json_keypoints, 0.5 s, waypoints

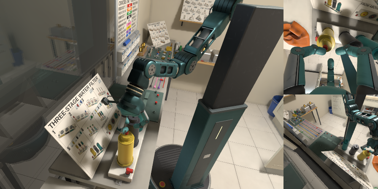R -190 526 217, 0 1 -100, 66 -75 -1, 29, tips 0 -23 137, 20 11 137, -20 12 137. Base. Camera -634 664 697, 77 -30 -56, -31 -95 9
{"arm": {"points": [-189.9, 525.1, 337.3, -206.4, 544.2, 217.4, -174.0, 507.3, 217.1], "thumb": [0.0, -22.6, 136.6], "index": [19.9, 11.5, 136.9], "middle": [-20.0, 11.5, 136.6]}, "base": [0.0, 0.0, 0.000]}

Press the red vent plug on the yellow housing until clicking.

{"arm": {"points": [-188.6, 524.4, 317.4, -205.0, 543.1, 197.5, -172.6, 506.3, 197.3], "thumb": [0.0, -23.0, 137.3], "index": [20.5, 11.7, 137.3], "middle": [-19.8, 11.5, 136.4]}}
